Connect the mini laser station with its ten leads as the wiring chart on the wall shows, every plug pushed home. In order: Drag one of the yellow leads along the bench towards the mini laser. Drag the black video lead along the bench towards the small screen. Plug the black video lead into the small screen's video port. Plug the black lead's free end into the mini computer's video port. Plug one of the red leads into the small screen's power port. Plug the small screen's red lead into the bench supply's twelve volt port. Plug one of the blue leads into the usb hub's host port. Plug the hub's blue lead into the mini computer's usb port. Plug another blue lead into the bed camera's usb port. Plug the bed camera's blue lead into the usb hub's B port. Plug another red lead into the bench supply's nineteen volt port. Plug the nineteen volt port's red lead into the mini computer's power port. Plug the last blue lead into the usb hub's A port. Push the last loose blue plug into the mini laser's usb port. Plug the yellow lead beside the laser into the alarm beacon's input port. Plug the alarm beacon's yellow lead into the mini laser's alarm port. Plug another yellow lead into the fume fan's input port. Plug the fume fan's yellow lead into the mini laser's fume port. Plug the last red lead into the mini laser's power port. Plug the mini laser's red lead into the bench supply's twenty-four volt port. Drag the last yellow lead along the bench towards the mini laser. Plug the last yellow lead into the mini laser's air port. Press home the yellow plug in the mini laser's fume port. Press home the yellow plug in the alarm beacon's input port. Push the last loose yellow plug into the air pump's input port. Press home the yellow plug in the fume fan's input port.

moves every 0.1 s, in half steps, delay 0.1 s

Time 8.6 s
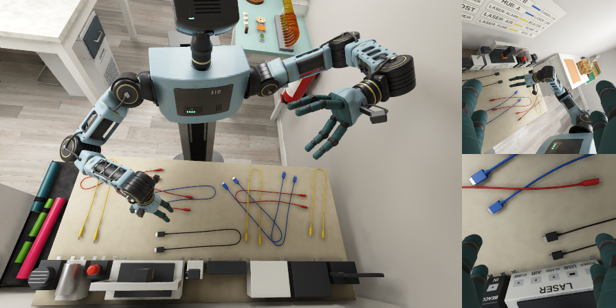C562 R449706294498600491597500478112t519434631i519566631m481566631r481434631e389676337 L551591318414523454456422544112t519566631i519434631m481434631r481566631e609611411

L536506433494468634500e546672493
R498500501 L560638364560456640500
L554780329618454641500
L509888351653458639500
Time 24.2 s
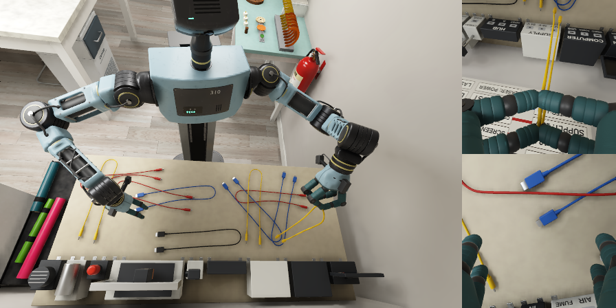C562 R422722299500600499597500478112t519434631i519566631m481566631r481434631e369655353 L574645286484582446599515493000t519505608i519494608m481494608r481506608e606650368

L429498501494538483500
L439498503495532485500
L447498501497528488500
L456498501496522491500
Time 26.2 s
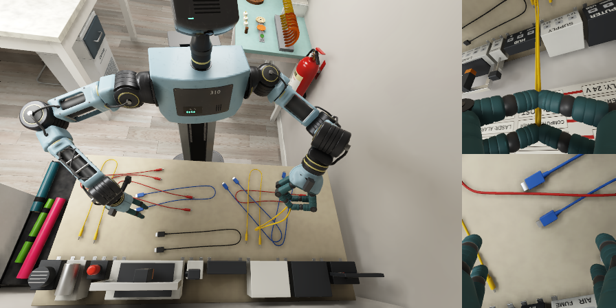C562 R422723299500600499597500478112t519434631i519566631m481566631r481434631e369654353 L557645286479583448593500463000t519505608i519494608m481494608r481506608e601650361

B499499496
B498496487
B495491475
B493487462
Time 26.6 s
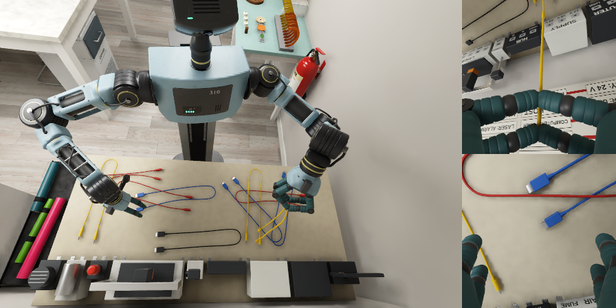C562 R419722301500600500597500475112t519434631i519566631m481566631r481434631e367654355 L553645284478583448592500460000t519505608i519494608m481494608r481506608e600650359

B490484451
B488481441
B486478434
B485476428
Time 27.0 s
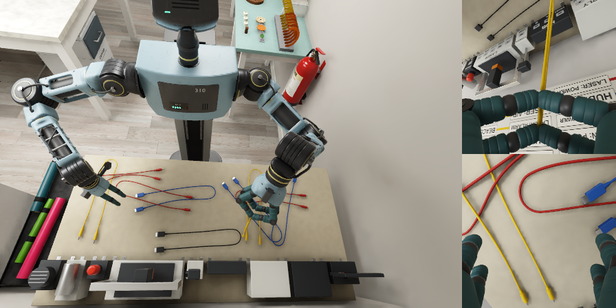C562 R394722316500600500592500460112t519434631i519566631m481566631r481434631e354654375 L525645278470583452584500446000t519505608i519494608m481494608r481506608e585650347

L500498504 B485476425
B484476423
B484475424
R502498504500500500500 B485476428
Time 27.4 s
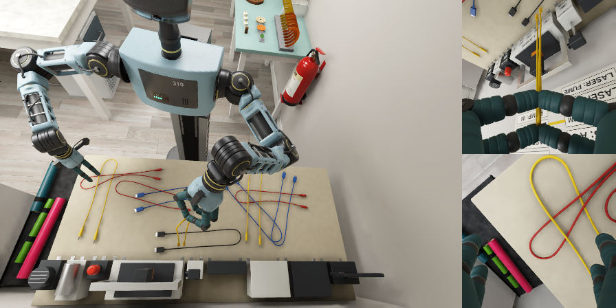C562 R361723347500600500579500438112t519434631i519566631m481566631r481434631e336654419 L478645278459583462568500427000t519505608i519494608m481494608r481506608e550650328

B487478434
R503498501 B488481441
B490484450
B492488461
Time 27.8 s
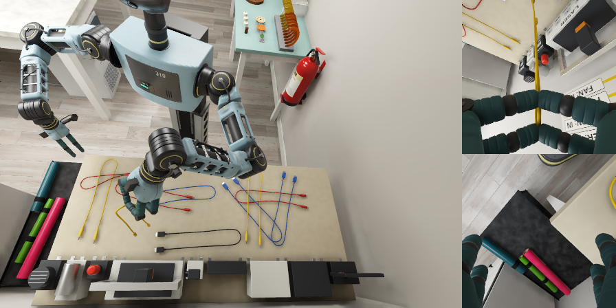C562 R343723375500600500566500425112t519434631i519566631m481566631r481434631e332655449 L445644286453583470554499416000t519505608i519494608m481494608r481506608e526650321

Lr500489491 B495491473
B498495486
hold
hold
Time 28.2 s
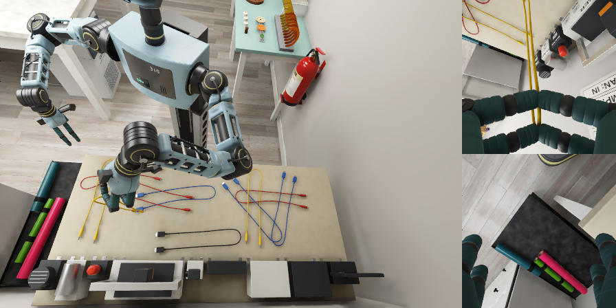C562 R339723383500600499562500422112t519434631i519566631m481566631r481434631e331655458 L437644289451583472549499413000t519505608i519494608m481494608r481506608e519650320

hold
hold
hold
hold
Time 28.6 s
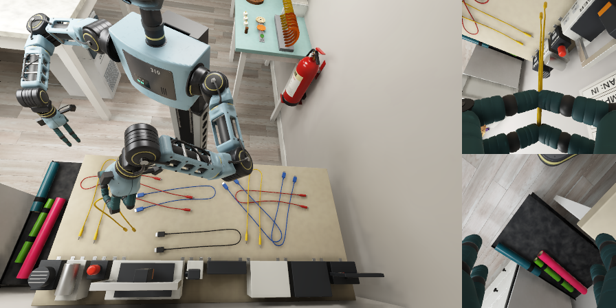C562 R340722382500600500563500422112t519434631i519566631m481566631r481434631e331654458 L437645288451583472549500413000t519505608i519494608m481494608r481506608e519650319

hold
hold
hold
hold
